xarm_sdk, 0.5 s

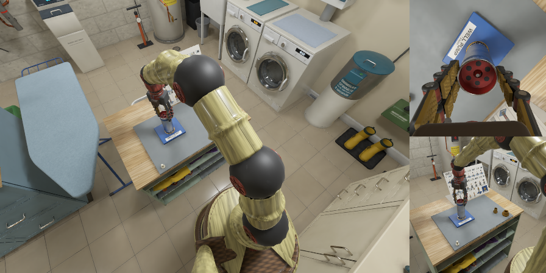R 638 297 984, 0 0 -100, 46 89 0, 58. Camera 44 183 1732, 48 -10 -87, -19 -98 0
arm.set_servo_cartesian([638.1, 296.5, 983.9, 179.9, 0.0, 152.4])
arm.set_gripper_position(372)

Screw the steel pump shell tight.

arm.set_servo_cartesian([638.2, 296.9, 982.8, 179.9, 0.1, 88.3])
arm.set_gripper_position(317)
